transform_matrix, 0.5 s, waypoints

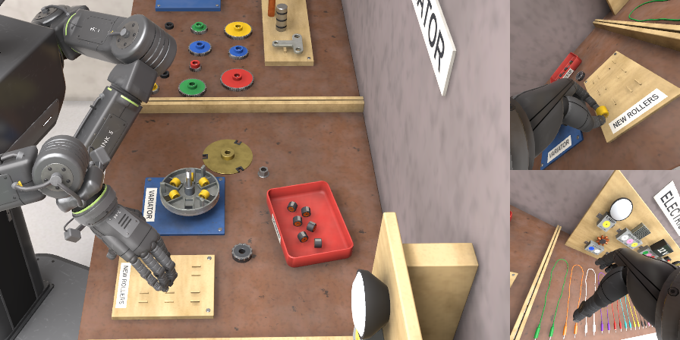R 561 -308 341, 0 0 -100, 100 0 0, 81, tips 13 -10 103, 18 89 104, 3 90 105, -11 90 102, -24 88 86. L 397 -97 56, -1 1 -100, -91 -41 0, 4, tips 13 -27 104, 13 -50 105, 5 -37 57, -8 -34 52, -18 -33 47. Base. Camera 979 -905 1235, -27 66 -70, 92 39 1
right matrix: 0.001 1.000 -0.003 0.561 1.000 -0.001 0.001 -0.308 0.001 -0.003 -1.000 0.341; gripper: 0.081; thumb: 0.013 -0.010 0.103; index: 0.018 0.089 0.104; middle: 0.003 0.090 0.105; ring: -0.011 0.090 0.102; little: -0.024 0.088 0.086
left matrix: 0.415 -0.910 -0.006 0.397 -0.910 -0.415 0.013 -0.097 -0.014 0.000 -1.000 0.056; gripper: 0.004; thumb: 0.013 -0.027 0.104; index: 0.013 -0.050 0.105; middle: 0.005 -0.037 0.057; ring: -0.008 -0.034 0.052; little: -0.018 -0.033 0.047
base: 0.000 0.000 0.000

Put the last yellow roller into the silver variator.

right matrix: 0.001 1.000 -0.002 0.561 1.000 -0.001 -0.001 -0.308 -0.001 -0.002 -1.000 0.342
left matrix: 0.405 -0.910 -0.084 0.424 -0.891 -0.414 0.187 0.022 -0.205 -0.001 -0.979 0.099; gripper: 0.000; thumb: 0.014 -0.039 0.100; index: 0.015 -0.040 0.102; middle: 0.005 -0.037 0.054; ring: -0.008 -0.034 0.049; little: -0.018 -0.033 0.045
